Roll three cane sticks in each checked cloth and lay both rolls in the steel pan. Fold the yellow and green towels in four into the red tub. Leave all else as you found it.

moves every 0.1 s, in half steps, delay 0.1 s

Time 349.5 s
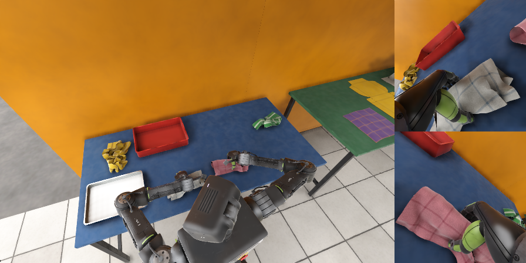C549 R554771419500600500475500597047t518508624i521573625m504566627r488567621l472568609e631710368 L477770385500600500539500408081t516503624i521407625m503408625r487410621l472411609e417716330

R499490497 L499492497
R499492497 L499492497
hold
hold
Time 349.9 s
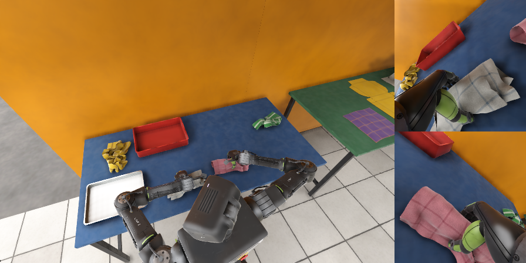C549 R554770419500600500475500597047t518508624i521573625m504566627r488567621l472568609e631710368 L477769385500600500539500408081t516503624i521407625m503408625r487410621l472411609e417715330

hold
hold
hold
hold
hold
hold
R499494497
hold
hold
R499496497
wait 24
R499490497 L501490498
R498482499 L500486500
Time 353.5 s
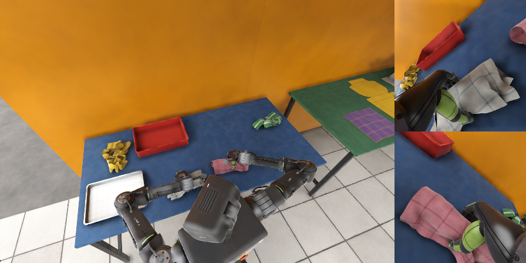C549 R554769419500600500475500597047t518508624i521573625m504566627r488567621l472568609e631710368 L477769385500600500539500408081t516503624i521407625m503408625r487410621l472411609e417715330

R497474501 L498482499
R499470502 L497478501
R499468502 L497476501
R498466499 L499476502
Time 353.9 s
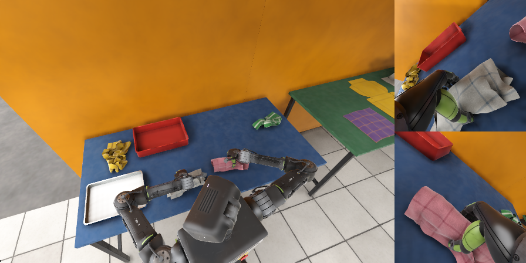C549 R554765420500600500475500597047t518508624i521573625m504566627r488567621l472568609e631708368 L477766385500600500539500408081t516503624i521407625m503408625r487410621l472411609e417713330

R498466499 L499476502e502480505
R499468502 L499476502
R497472501 L497478501
R497476501 L498482499
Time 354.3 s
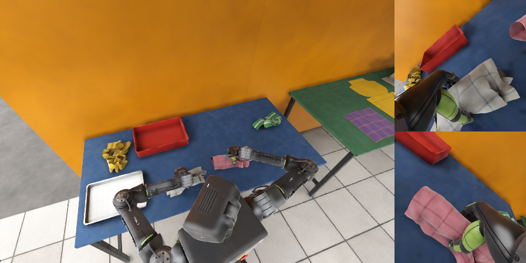C549 R553759420500600500475500597047t518508624i521573625m504566627r488567621l472568609e631708368 L477762386500600500539500408081t516503624i521407625m503408625r487410621l472411609e417710331

R498480499 L498486499500500500500
R500484500 L498488499
R501490498
R499494497
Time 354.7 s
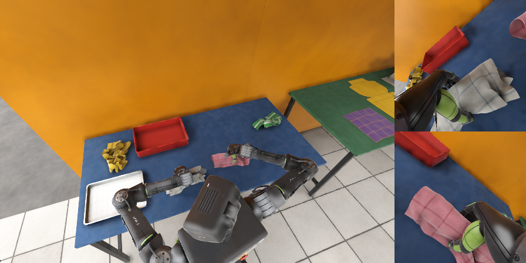C549 R553756421500600500475500597047t518508624i521573625m504566627r488567621l472568609e631708369 L477759387500600500539500408081t516503624i521407625m503408625r487410621l472411609e416709331

hold
hold
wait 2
B500501500
B500502500
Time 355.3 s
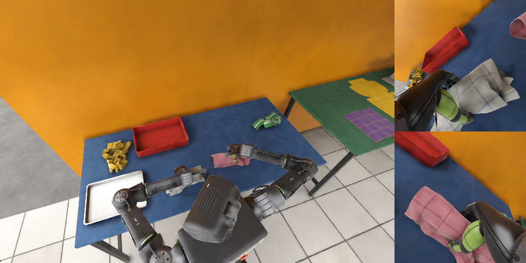C549 R553756421500600500475500597047t518508624i521573625m504566627r488567621l472568609e631708369 L477759387500600500539500408081t516503624i521407625m503408625r487410621l472411609e416709331

B500503499
B500504499
B500506498
B500507498
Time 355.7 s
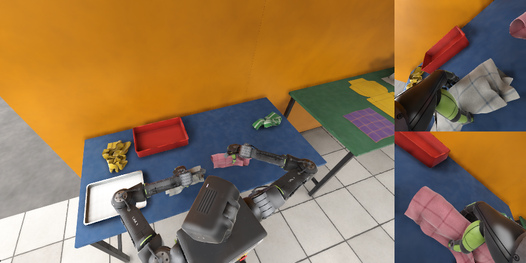C549 R552756420500600500475500597047t518508624i521573625m504566627r488567621l472568609e629708367 L476759386500600500539500408081t516503624i521407625m503408625r487410621l472411609e415709330

B500508498
B500508499
B501509498
B501509498
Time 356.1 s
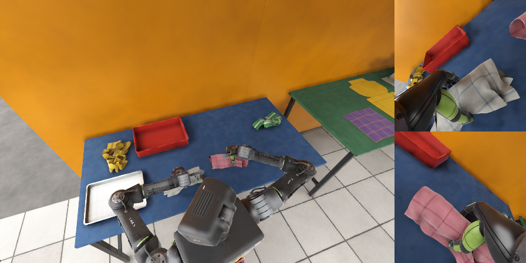C549 R550755418500600500476500597047t518508624i521573625m504566627r488567621l472568609e627708365 L473759385500600500538500408081t516503624i521407625m503408625r487410621l472411609e412709329

L501496498 B500510497
B500511498
B500511498
B500510498
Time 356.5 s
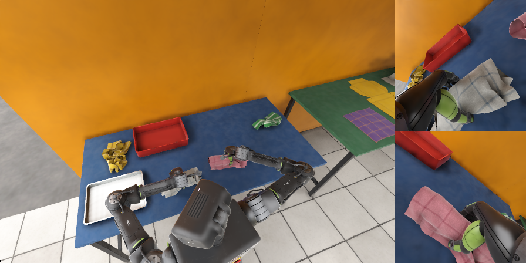C549 R547756416500600500476500597047t518508624i521573625m504566627r488567621l472568609e624708363 L470759383500600500538500407081t516503624i521407625m503408625r487410621l472411609e409709328

B500510497
B501510497
B501510498
B500509498
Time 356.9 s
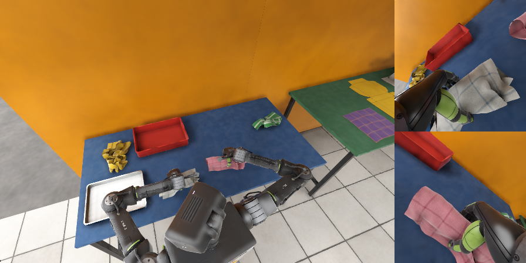C549 R544756414500600500477500597047t518508624i521573625m504566627r488567621l472568609e621708360 L467759382500600500537500407081t516503624i521407625m503408625r487410621l472411609e406709327

B500508498
B500508498
B500507499
B500506499
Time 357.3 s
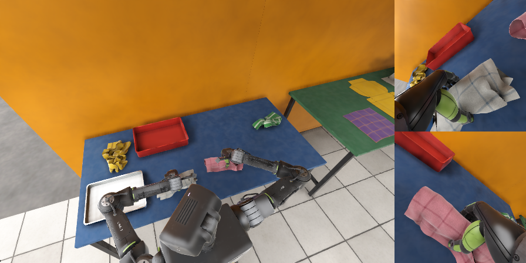C549 R541755412500600500478500597047t518508624i521573625m504566627r488567621l472568609e618708358 L464759380500600500537500407081t516503624i521407625m503408625r487410621l472411609e402709326

B500504499
B500503499
B500502499
hold
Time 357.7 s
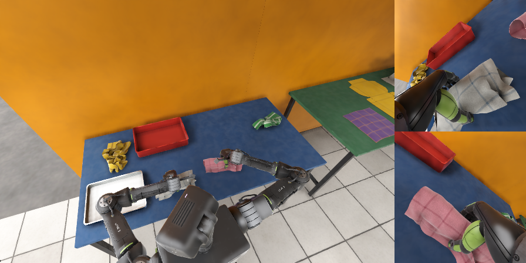C549 R540756411500600500478500598047t518508624i521573625m504566627r488567621l472568609e616708357 L463759379500600500536500407081t516503624i521407625m503408625r487410621l472411609e401709326

B500501500
B500502500
B500503499
B500504499
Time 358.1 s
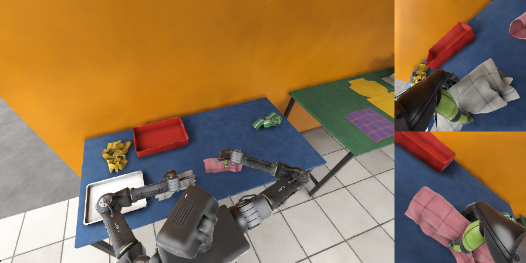C549 R540756411500600500478500598047t518508624i521573625m504566627r488567621l472568609e616708356 L462759379500600500536500407081t516503624i521407625m503408625r487410621l472411609e400709325

B500505499
B500506499
B500507498
B501508498
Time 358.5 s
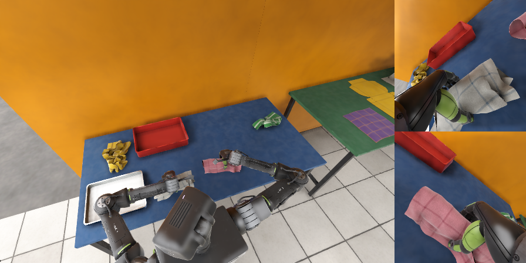C549 R538756410500600500478500598047t518508624i521573625m504566627r488567621l472568609e614708355 L461759378500600500536500407081t516503624i521407625m503408625r487410621l472411609e398709325

B501509498
B500510498
B500510498
B500510498
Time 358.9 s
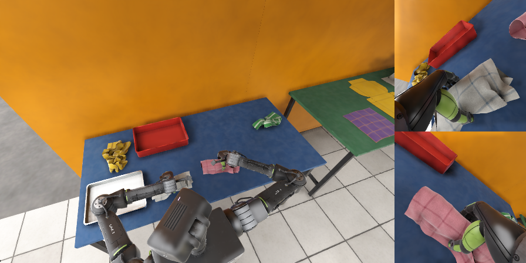C549 R535756408500600500479500598047t518508624i521573625m504566627r488567621l472568609e610708352 L457759377500600500535500406081t516503624i521407625m503408625r487410621l472411609e394709324

B500510497
B500511497
B500511498
B500510498
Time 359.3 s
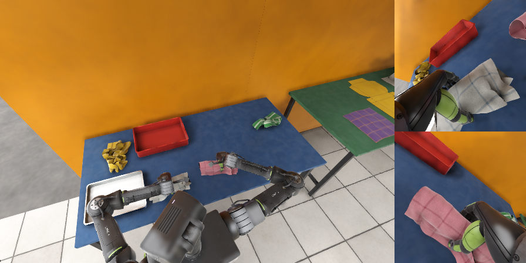C549 R532756405500600500480500598047t518508624i521573625m504566627r488567621l472568609e606708349 L454759375500600500534500406081t516503624i521407625m503408625r487410621l472411609e391709322

B501509498
B501509498
B500508498
B500507498
